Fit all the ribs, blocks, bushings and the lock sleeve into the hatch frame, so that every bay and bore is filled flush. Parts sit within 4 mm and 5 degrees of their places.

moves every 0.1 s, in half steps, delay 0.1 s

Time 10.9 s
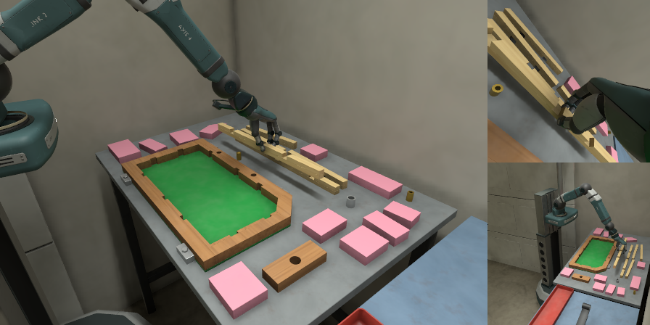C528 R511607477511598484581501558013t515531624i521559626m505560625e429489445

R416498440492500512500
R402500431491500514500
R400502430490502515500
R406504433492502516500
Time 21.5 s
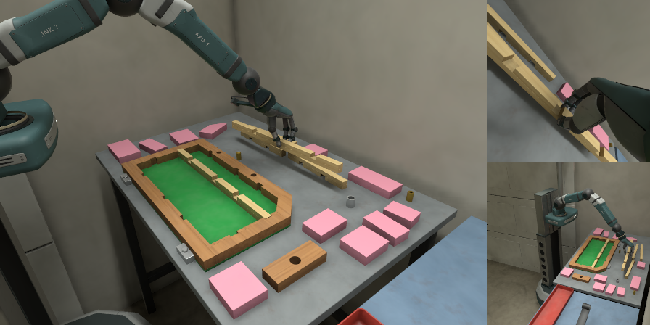C528 R524608485511598485581500559013t515531624i522559626m504560625e434499448

R495472497502508510500
R488452492503516521500
R482442487503528535500
R476456482503538546500
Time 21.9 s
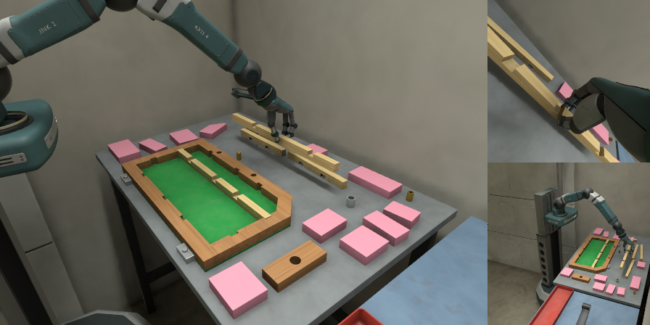C528 R523603484502599486584506553013t515531624i522559626m504560625e433496447

R470480479501544549500
R468496478499550548500
R466502477497552547500
R464502474495554544500
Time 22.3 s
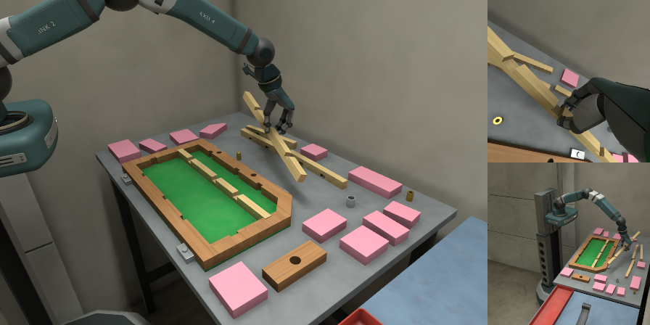C528 R515597480465593493590536525013t515531624i522559626m504560625e434498446

R460504472493558539500t504527489
R456504472491560533500
R454502471488562530500
R450500470487564523500t504526490i497481492
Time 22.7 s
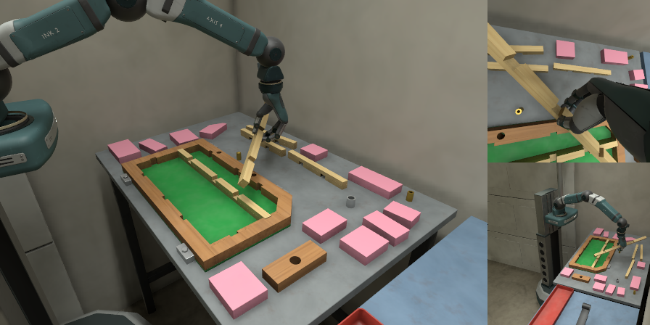C528 R505597475440579510578561485013t516531624i522559626m504560625e437502444

R447500468489566515500
R445500467488566507500
R442500468488566501500
R439498469490568497500
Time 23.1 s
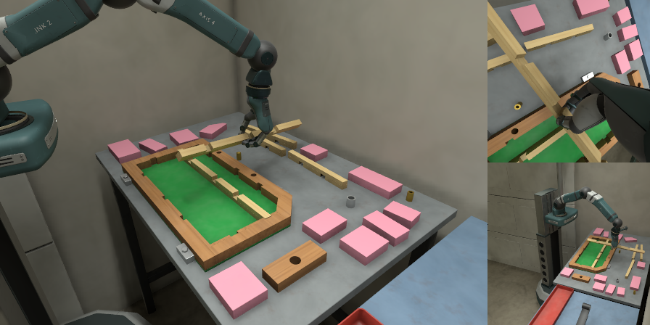C528 R494597469442574534552566447012t518531624i518560626m504558625e434494441

R437498470492568494500t500526490m501495498
R437498470493568492500
R436498472494568490500
R436498472493568492500
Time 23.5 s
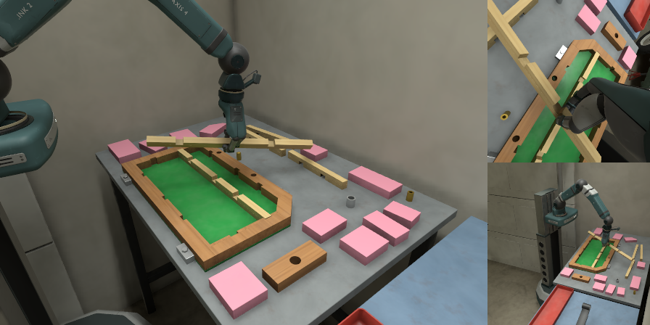C528 R482597463468579553521560423012t518531624i518560626m504558625e425479437

R436498472493568497500t499526490
R436498472489568504500
R437500474487568509500
R440502478485566513500
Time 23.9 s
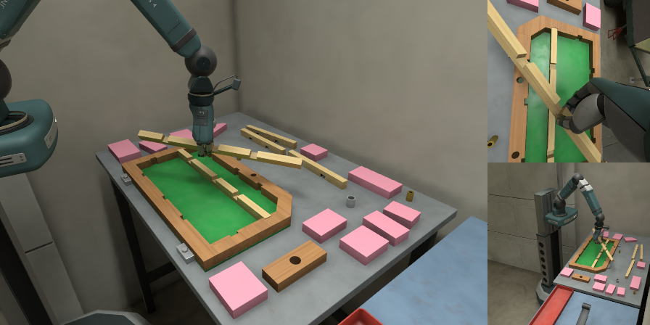C528 R469597457501582557480556419013t517531624i518560626m505558625e415470435

R442508477481562517500
R444526478476560522500
R450546480475554524500
R462552486477542520500
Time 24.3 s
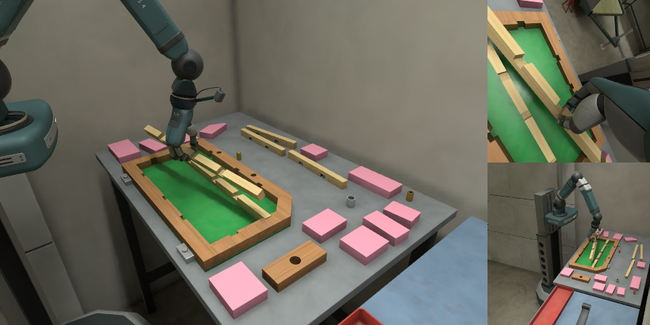C528 R456600451514590540438540433013t516531624i518560626m505559625e414469436

R474544490482530514500
R485528495489516508500
hold
R500502500
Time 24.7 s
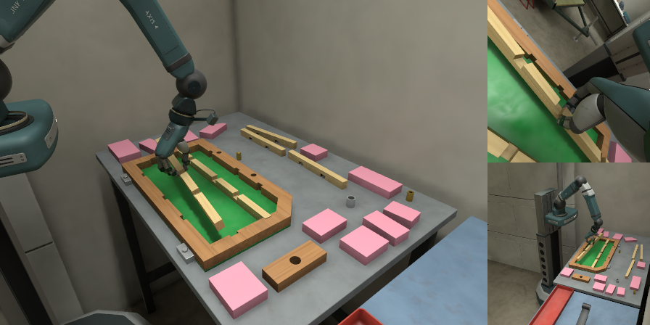C528 R450609448512596524419524446013t516531624i518560626m505559625e421476439

hold
Rt500526490m500493497
hold
R500498500
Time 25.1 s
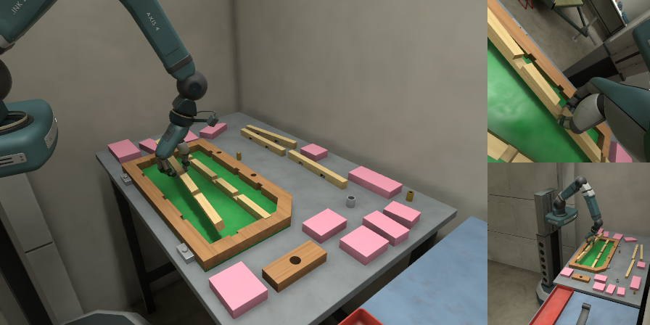C528 R450610448511596524419523446013t516531624i518560626m505559625e421476439

R506490496500496509500
R513482491501492521500
R517478488502488528500
R519476489503488530500
